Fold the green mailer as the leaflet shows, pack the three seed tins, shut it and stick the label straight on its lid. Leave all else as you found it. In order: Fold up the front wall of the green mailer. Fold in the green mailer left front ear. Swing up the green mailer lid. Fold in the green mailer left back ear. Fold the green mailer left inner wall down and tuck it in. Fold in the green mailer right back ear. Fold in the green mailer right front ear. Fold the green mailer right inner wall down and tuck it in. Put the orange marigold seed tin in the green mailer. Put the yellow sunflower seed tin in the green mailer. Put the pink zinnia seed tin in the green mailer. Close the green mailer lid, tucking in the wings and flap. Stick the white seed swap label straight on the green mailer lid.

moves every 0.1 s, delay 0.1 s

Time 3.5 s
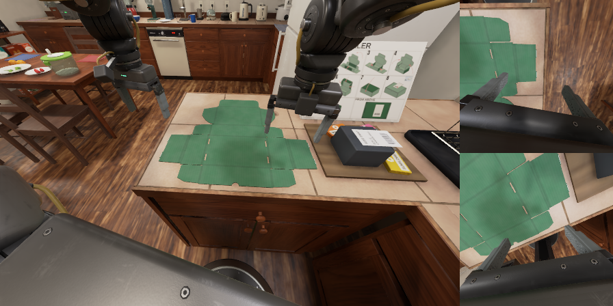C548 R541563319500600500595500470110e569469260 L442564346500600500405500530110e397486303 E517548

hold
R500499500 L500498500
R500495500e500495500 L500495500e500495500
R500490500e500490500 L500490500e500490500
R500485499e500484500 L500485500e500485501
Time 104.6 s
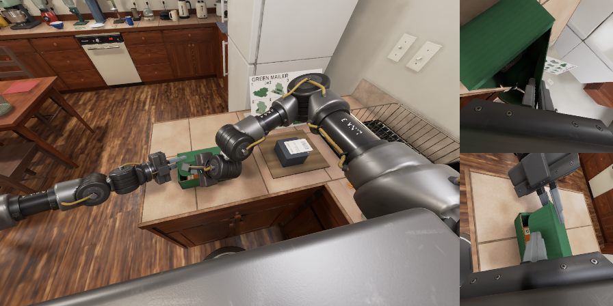C552 R466632325439570538482441579000e557560338 L458629337573527563491413548007e360582262 E488552

R501520498 L503515490519501503500
R501513499 L502511492512501502500
hold
hold
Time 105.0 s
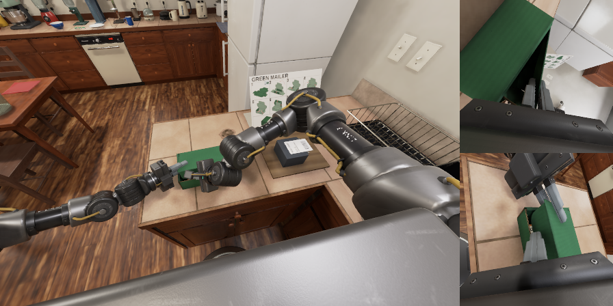C552 R466636324440570538482442579000e558566337 L458632336572520566494406534007e362589259 E488552

L502502497500501499500
hold
hold
R516484492498501498500e495474504
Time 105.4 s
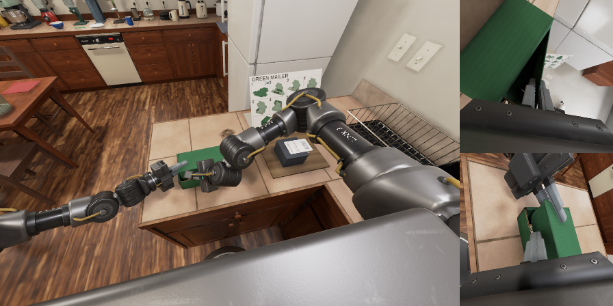C552 R467636323440571537482442580000e558566337 L458632336572519566494406534007e362589259 E488552

R531469486495501496500e497452506
R535461502494502495500e515445505
R528465523493502495500e533454503
R514481534492502495500e531475501
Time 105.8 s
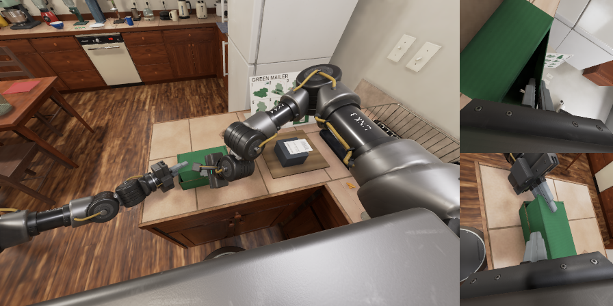C552 R479623325444576533480450584000e564548340 L459633336573519566494406534007e362590259 E488552

R502501534492502495500e516494500
R496511524492501495500e504501500
R497515510493501496500 L499501500500500500521
R499509501496501498500
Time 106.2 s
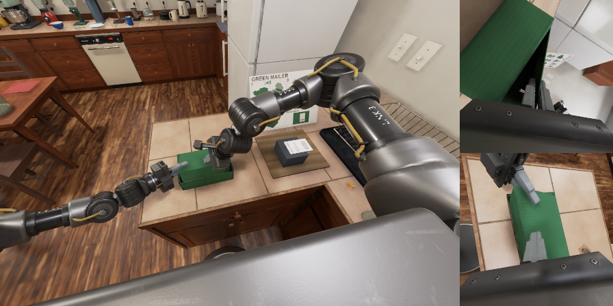C552 R479625334450583525479461590000e568547339 L459632335573520565494406535007e362589258 E488552

L497502498
L481500493e490492489
R500501499 L462499487e481484477
R501506497 L451498484e478480469
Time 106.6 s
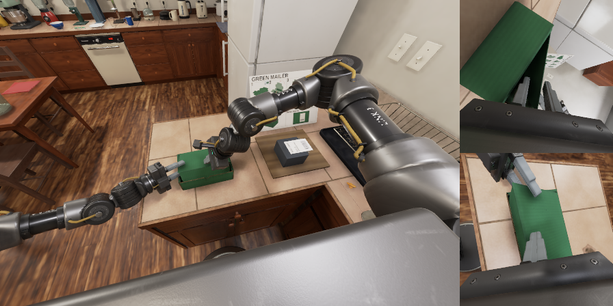C552 R478626334451584524480462590000e567547339 L448632331573520566494406535028e357586253 E488552

R501512495 L453497484e481481470
R501516494 L471499490
R502518494
R502518496
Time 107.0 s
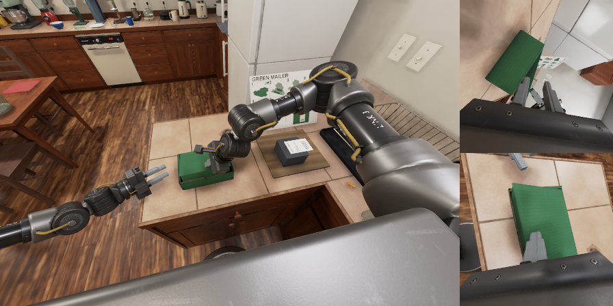C552 R479633332451584524479462590000e567552339 L438632328573520565494406535028e352581245 E488552

R502517497499500500500
R501514498
R501512498
R500510499
